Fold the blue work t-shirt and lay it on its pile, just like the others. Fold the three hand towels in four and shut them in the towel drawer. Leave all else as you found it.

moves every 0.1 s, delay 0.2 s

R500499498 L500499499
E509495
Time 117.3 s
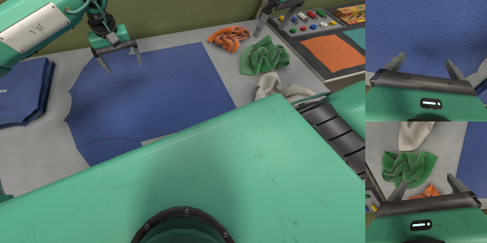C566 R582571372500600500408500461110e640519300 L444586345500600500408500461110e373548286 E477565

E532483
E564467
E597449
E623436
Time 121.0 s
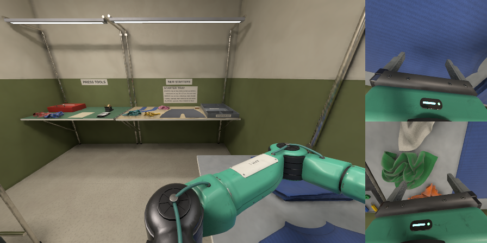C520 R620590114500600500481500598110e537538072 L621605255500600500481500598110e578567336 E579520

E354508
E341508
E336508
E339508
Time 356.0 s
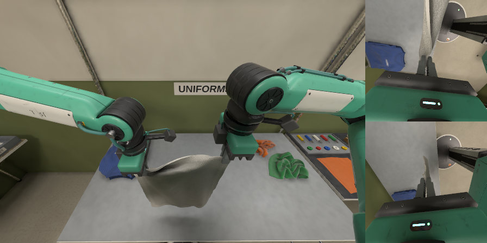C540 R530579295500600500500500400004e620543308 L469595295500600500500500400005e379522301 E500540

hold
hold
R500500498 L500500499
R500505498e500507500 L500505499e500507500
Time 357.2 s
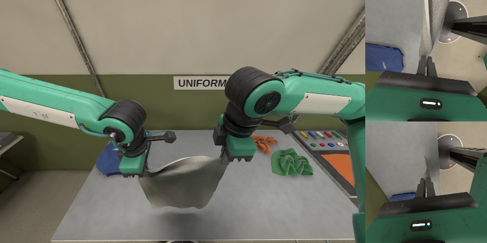C540 R530581295500600500500500400004e619545308 L469596295500600500500500400005e379524301 E500540

R500520499e500523500 L500520499e499523500
R500514499e500520500 L500515499e499520498
R500506499 L500507499
hold
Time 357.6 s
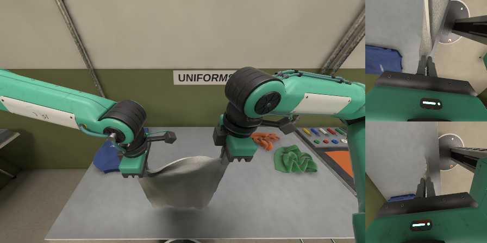C540 R530581295500600500500500400004e619544308 L469596295500600500500500400005e379523301 E500540

R500499498
hold
hold
hold
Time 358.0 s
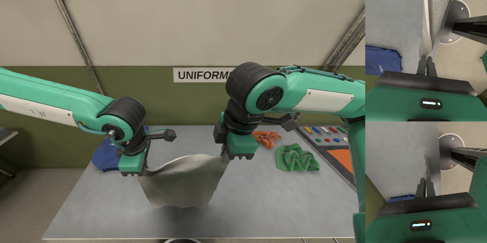C540 R530579295500600500500500400004e619543309 L469595295500600500500500400005e379522301 E500540

hold
hold
hold
hold
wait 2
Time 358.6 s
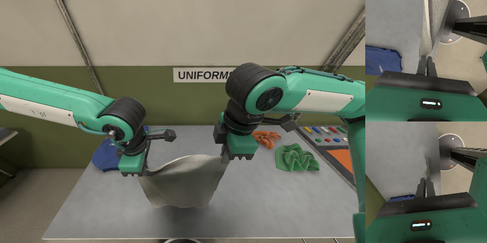C540 R530579295500600500500500400004e619543308 L469595295500600500500500400005e379522301 E500540

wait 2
R500508505 L499508506
R500516512500499500500 L499516513500499500500
R500519517 L499519516
R500518517 L499518516
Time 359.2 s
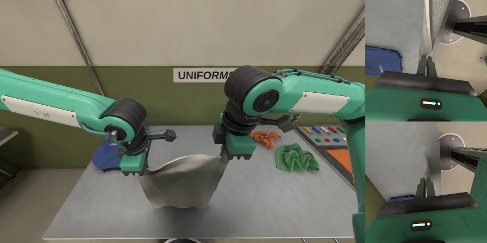C540 R530583298500600500500500400004e620546309 L469598298500600500500500400005e379524303 E500540

R500518516501500500500 L499518514
R500518515 L499517513501499500500
R500517515 L500516514
R500517516500500500500 L500516515500500500500
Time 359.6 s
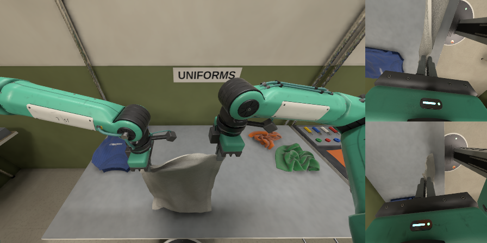C540 R530591305500600500501500400004e621552309 L469606305500600500501500400005e379530305 E500540

R500517517 L500515515e502509505
R500517517 L499515515e502508504
R500517516 L499515514e501508504
R500516516 L500515514
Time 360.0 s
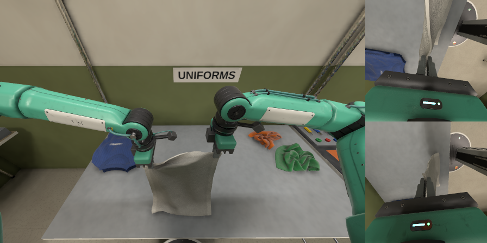C540 R529599313500600499502499400004e621558309 L469613312500600500502500400005e380534307 E500540

R499516516 L500514514
R499517517 L499514514
R500517517 L499514514
R500516517 L500514514
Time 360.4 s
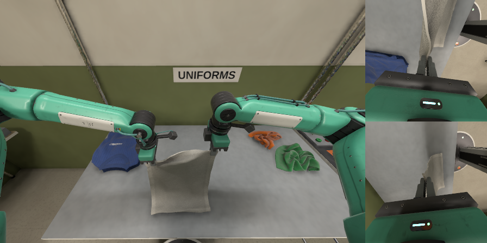C540 R529606320500600499502499400004e620562309 L469620319500600500502500400005e380538309 E500540

R500516517 L500513514
R500516517e496504502 L500513514
R500516517e496505502 L499513514
R500515517 L499514514
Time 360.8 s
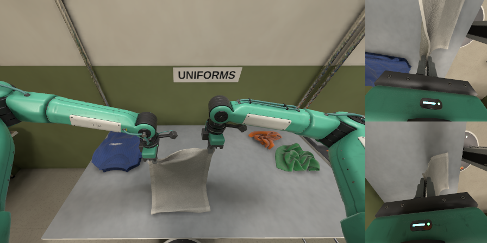C540 R529614328500600499502499400004e620566310 L469626325500600500502500400005e382542310 E500540

R500516517501500500500 L500514514
R500516517 L500513513
R500516517 L499512514
R499516517 L499513514
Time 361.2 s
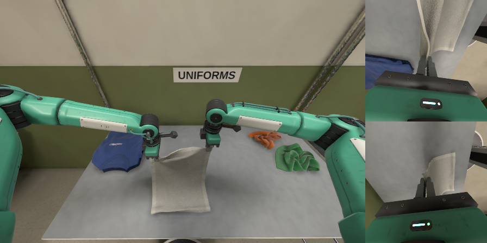C540 R529621336500600500502500400004e618569310 L468632332500600500502500400005e383546312 E500540

R499516517 L500513513
R500516517 L500513513
R500516517 L500513514e507506505
R500516517 L499513514
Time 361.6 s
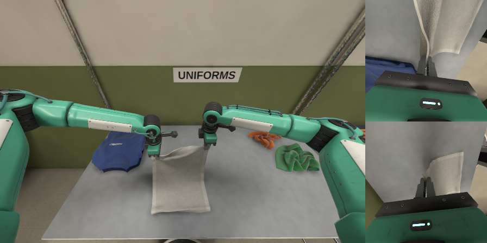C540 R529628344500600500502500400004e616573312 L468638338500600500502500400005e385550314 E500540

R500516517 L499513514
R500516517 L500513513
R500516516 L500513513
R500517516 L500513513
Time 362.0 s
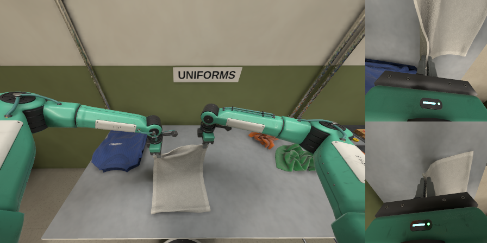C540 R529635352500600500502500400004e613576313 L468644345500600500502500400005e388553316 E500540

R500517516e489506505 L499513513
R500516517e489505505 L499513513
R500516517e488507505 L500512513
R500516516e488508505 L500513513
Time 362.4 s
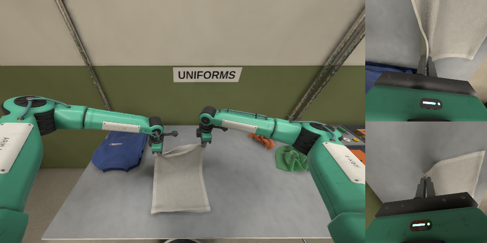C540 R529643360500600500502500400004e609579314 L468650351500600500502500400005e390557317 E500540

R500516516 L500513513
R500516517 L499512513
R499517517 L500512512
R499517516 L500513512
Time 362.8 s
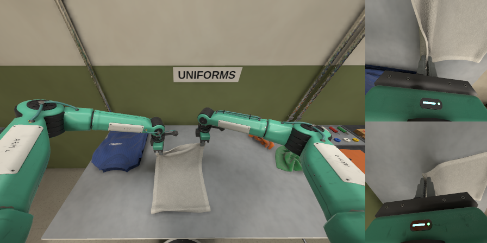C540 R529650368500600500502500400004e605582316 L468656357500600500502500400005e393561319 E500540

R500516516 L499512513
R500516516 L499512513
R500516517 L500513513
R500516517 L500513513
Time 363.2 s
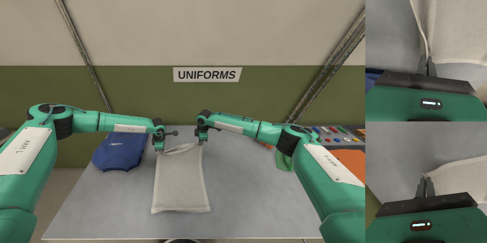C540 R528658375500600500502500400004e600586317 L468662363500600500502500400005e396565320 E500540

R500516516 L499513513
R500516516 L500512514
R500516517 L500513513
R500516517 L500513514
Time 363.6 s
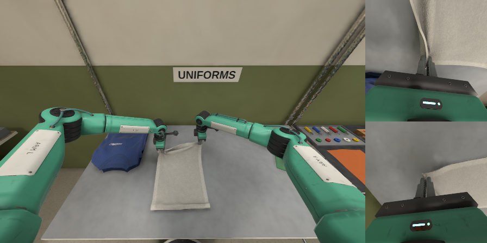C540 R528666383500600500502500400004e593590319 L468668369500600500502500400005e400570321 E500540

R500516516 L500513514
R500516516 L499513514
R500516517e470506506 L499513515
R500515517 L500513515
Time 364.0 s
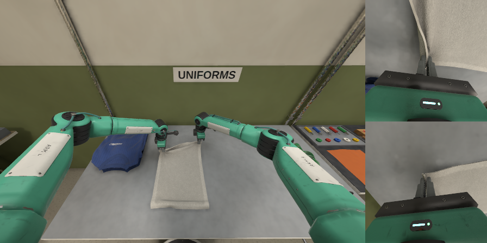C540 R528673391499600500502500400004e584593320 L468674376500600500502500400005e405575322 E500540

R500515517 L499513515
R500515515 L500513513
R500508509 L500507508
L501504502
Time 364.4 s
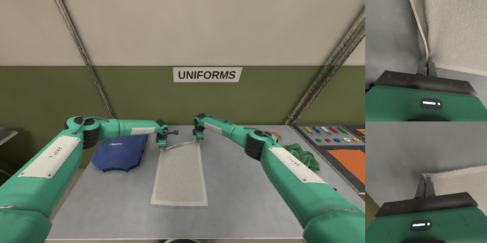C540 R528681399499600500502500400004e572596321 L467680383500600500502500400005e411580323 E500540

L500501499
R501499499500500499500
hold
hold
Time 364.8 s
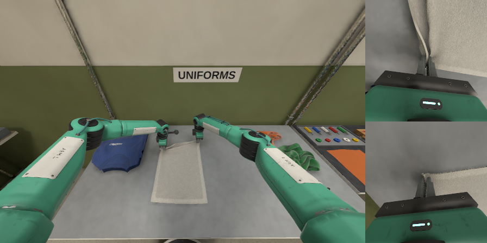C540 R528681400500600500502500400004e570597322 L468680384500600500502500400005e411581324 E500540

hold
hold
R501498498
hold
hold
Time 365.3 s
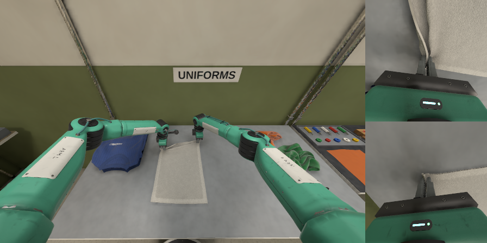C540 R528681400500600500502500400004e570597322 L468680384500600500502500400005e412581324 E500540

hold
L499500500500500500514
L498498502500500500516
L497498504
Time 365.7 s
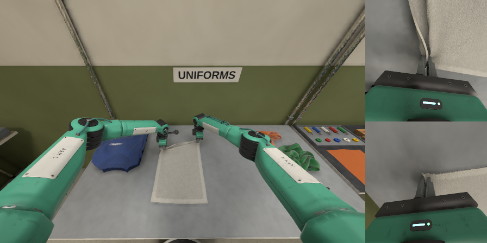C540 R528681400500600500502500400004e570596322 L468680384500600500502500400007e412581324 E500540

L498497507
L499497508
L499497509500500500503
L499498510
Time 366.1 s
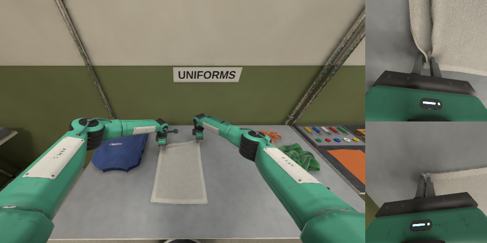C540 R528681400500600500502500400004e570596321 L467680386500600500502500400021e413582324 E500540

L499499511
L499500511
L499500511
L499500510
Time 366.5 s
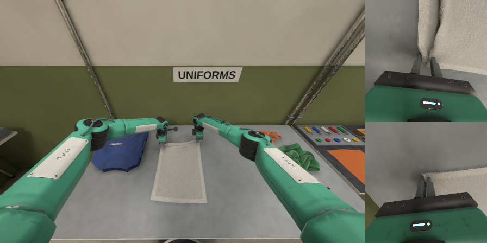C540 R528681400500600500502500400004e570596321 L466680391500600499502499400024e417583324 E500540

L499500509
L500500507
L500499506501500500503
L499498504
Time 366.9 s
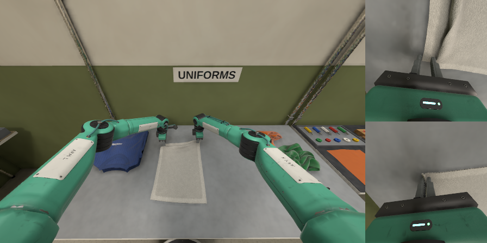C540 R528681400500600500502500400004e570596321 L466680396500600499502499400024e421585324 E500540

L500497501500500500505
L500495500
L500492500
L500490500
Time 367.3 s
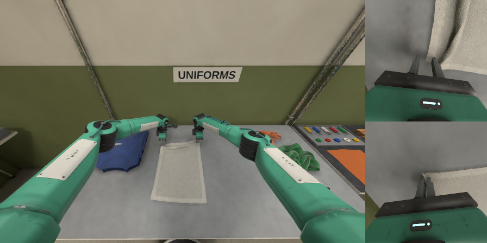C540 R528681400500600500502500400004e570596321 L466680398500600500502500400030e423586325 E500540

L500488500501500500504
L500487500
L500486499
L500485499
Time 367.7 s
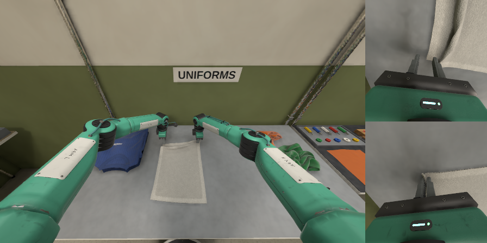C540 R528681400500600500502500400004e570596321 L466676399500600500502500400034e421583325 E500540

L500485499
L500490499
hold
hold
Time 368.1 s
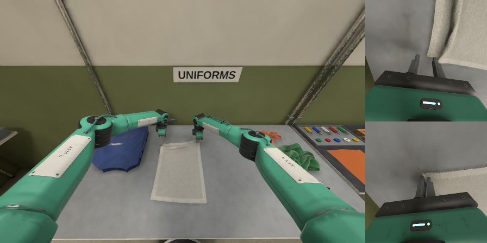C540 R528681400500600500502500400004e570596321 L466670399500600500502500400034e419579325 E500540

hold
L501506494498500500500
L502514490496500500500
L502518490495500501500
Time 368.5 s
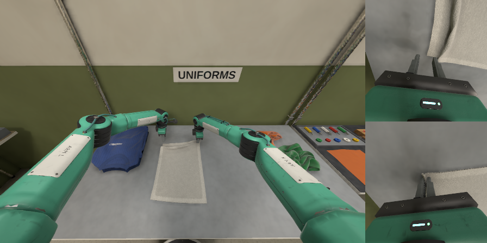C540 R528681400500600500502500400004e570596321 L466671398500600499502499400034e419580325 E500540

L501518492496500501500
L500518494497500500500
L500518495
L499510497
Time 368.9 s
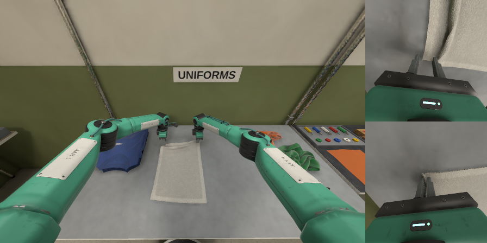C540 R528681400500600500502500400004e570596321 L466680395500600493502493400034e424586324 E500540

hold
L500498499
hold
L500499498
L500500498
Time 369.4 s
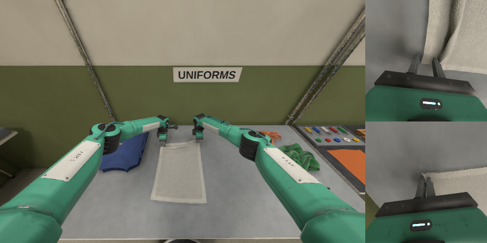C540 R528681400500600500502500400004e570596321 L466683395500600493502493400034e426588324 E500540

L500501498
L500502498
L500502498
L500503498
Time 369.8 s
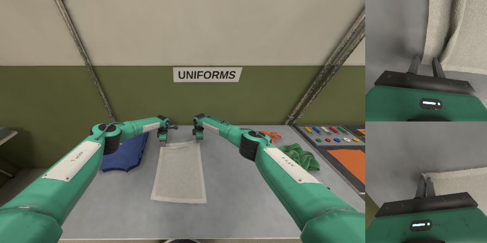C540 R528681400500600500502500400004e570596321 L466683395500600493502493400034e426589324 E500540

R500499499
L500502498
hold
hold
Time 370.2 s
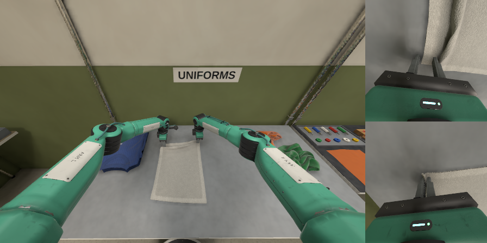C540 R528681400500600500502500400004e570596322 L466683395500600493502493400034e426589324 E500540

L500502498500500500497
L500502497
L500502496500500500495
L500502495
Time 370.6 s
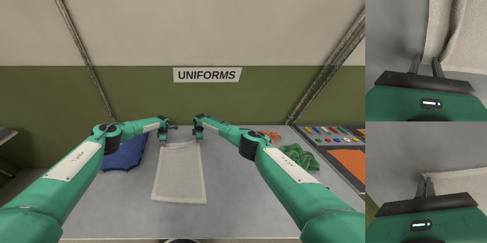C540 R528681400500600500502500400004e570596321 L466683395500600493502493400032e426589324 E500540

L500501495500500500494
L500502495
L500502495500500500496
hold
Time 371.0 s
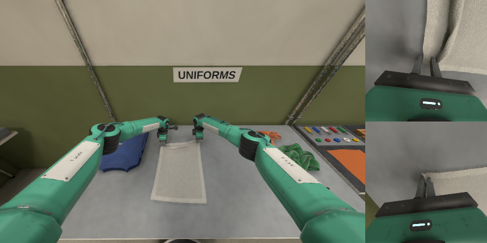C540 R528681400500600500502500400004e570596321 L466683394500600493502493400022e425589324 E500540

L500502495500500500495
L500502495
L499502495500500501495
L499502495
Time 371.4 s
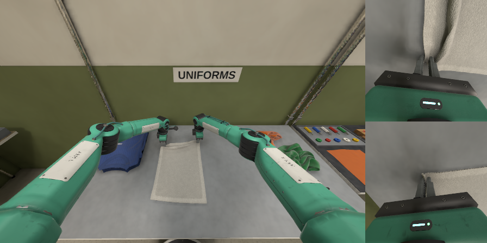C540 R528681400500600500502500400004e570596321 L466683393500600492502492400014e424588324 E500540

L499502496501500500495
hold
L500503497500500500500
hold
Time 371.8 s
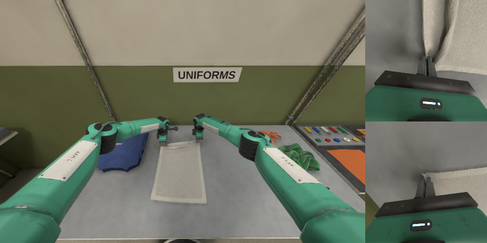C540 R528681400500600500502500400004e570596321 L466683392500600493502493400004e422588324 E500540

L500502498
hold
hold
R499491497 L495492504502500500500
R498483496 L491482510504500500500
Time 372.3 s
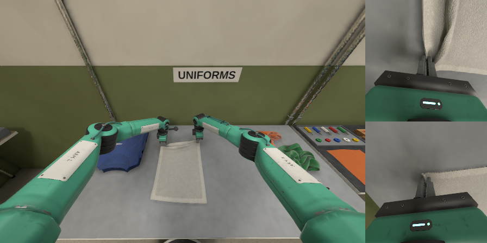C540 R528681400500600500502500400004e570596321 L466683392500600493502493400004e422588324 E500540

R498479494 L490476510505500500500
R498480490500501501500 L492476503505500500500
R499481487 L494477495
R499481484 L496479489
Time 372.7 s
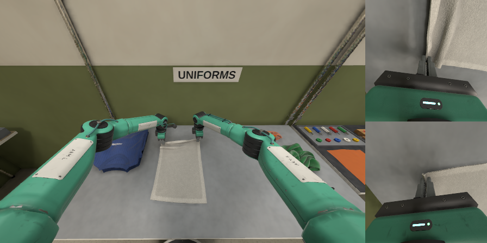C540 R527675398500600500502500400004e577593321 L464676396500600498502498400004e416582324 E500540

R500481480e519491499 L497481483
R500481477e520489499 L498482478
R500482476 L498482475
R500481476 L498482476
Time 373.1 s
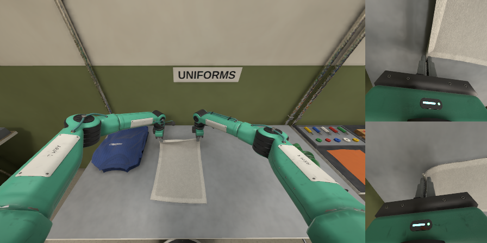C540 R526667391499600501501501400004e587589321 L462668390500600500502500400004e407575323 E500540

R500481477500500500500 L498481478501500500500
R500480478501500500500 L499480479502500501500
R501478479502500499500 L499479479502500501500
R501477480502500499500 L499478479
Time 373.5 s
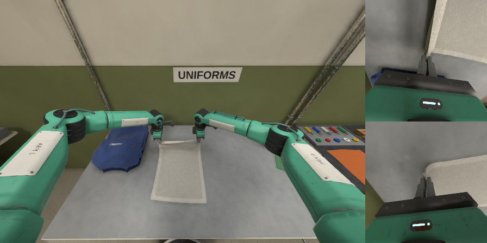C540 R526659381499600501501501400004e596586319 L462660381500600501501501400004e398568321 E500540

R500478479502500500500 L499477480502500500500
R501480479 L499479479502500500500
R501482479502500500500e505497499 L499482479502500500500e490486495
R501485478502500500500e512492496 L499486479502500500500
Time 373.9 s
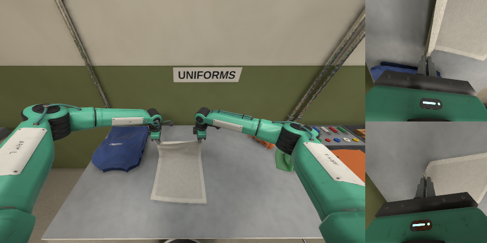C540 R526650372500600504502504400004e603582317 L461651373500600505501505400004e391561318 E500540

R501490477503501500500 L500490478502500500500
R501495476503501500500 L500495476503500501500
R501498475504500500500 L499498475504500501500
R501500474505500500500 L499500474505500500500
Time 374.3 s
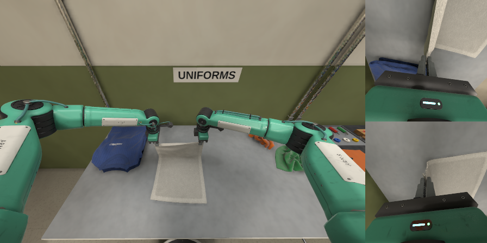C540 R526645363499600508501508400004e608580315 L461646364500600508502508400004e386557315 E500540

R501501473505500500500 L499500474505500500500
R500502472505500499500 L500501473505500500500e493497495
R501503474505500499500 L500502474505499501500
R501504476505500500500 L500503476505500501500
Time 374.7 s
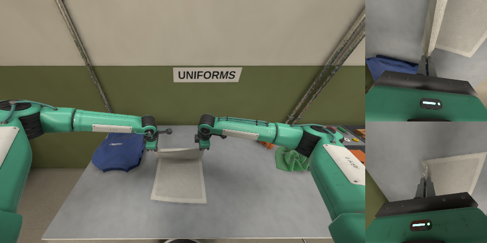C540 R526645352499599515501515401004e614581312 L461646353500599515501515401004e381556312 E500540

R501506477505500500500e506503495 L499506478505500500500
R501510478505500500500e503504496 L499510479505500500500
R500514479505500500500 L500514480505500500500
R500517480505500500500 L500517480504500501500
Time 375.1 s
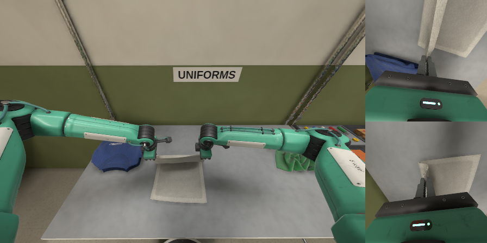C540 R526647342499597522501522403004e616582309 L461648343500597522502522403004e379557310 E500540

R501520481505500499500 L500520480504500501500
R501522481505500499500 L500521481505500500500
R501522481505500500500 L500522481505500500500
R500521481505500500500 L500521481505500500490
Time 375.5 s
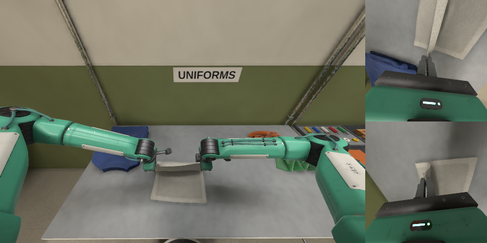C540 R526655334499596529501529404004e617588307 L461656335499596529502529404003e378564311 E500540

R501520480505500500500 L500520481505500501500e505518502
R501519480505500500500 L500519480505500501500e506518502
R501518480505500500500 L501517480505500500500
R501518480505500500500 L500517480505500500500
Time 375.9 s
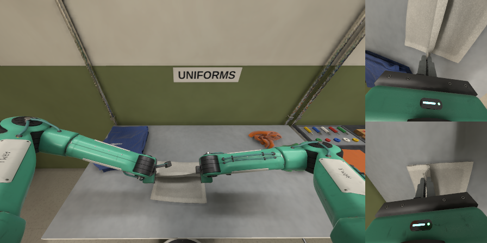C540 R526664326499593536501536407004e617596304 L461666327499593536501536407003e380572311 E500540

R500517480505500499500 L500517480505500500500
R501517480505500499500 L500516480505500500500
R501516480505500500500 L500516480505500500500
R501515480505500500500 L500515481505500500500e507519499
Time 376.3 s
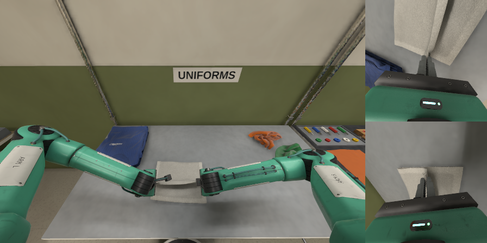C540 R526672318499591542501542409004e616603301 L461673319500591542502542409003e381582310 E500540

R500509487 L500509488e507510501
Le503503500
R501500500 L500500499
hold
